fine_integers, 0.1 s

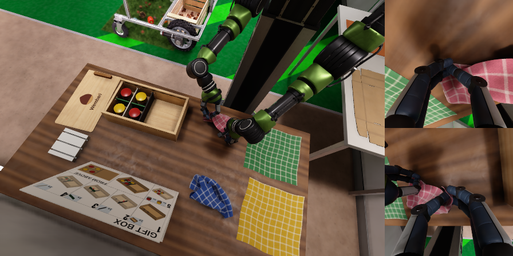R 355 -187 87, 28 19 -94, -9 -97 -22, 0, tips 0 -5 146, 12 4 147, -12 7 147. L 405 -63 17, 3 4 -100, -74 -67 -5, 0, tips 0 3 144, 12 -1 147, -12 -1 146. Base. Camera 777 -179 813, -41 -8 -91, -34 94 7
35472,-18689,8721,-28986,1813,-4046,0,0,-515,14609,1152,418,14749,-1152,664,14685,40543,-6277,1723,-28252,12605,-234,0,0,347,14432,1152,-63,14679,-1152,-99,14643,0,0,0

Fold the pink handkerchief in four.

35461,-18699,8728,-28989,1812,-4046,0,0,1222,13722,1152,-1034,14066,-1152,-625,14107,40558,-6293,1684,-28251,12607,-241,28,0,-993,13692,1151,1178,14048,-1152,1076,14040,-5,9,1
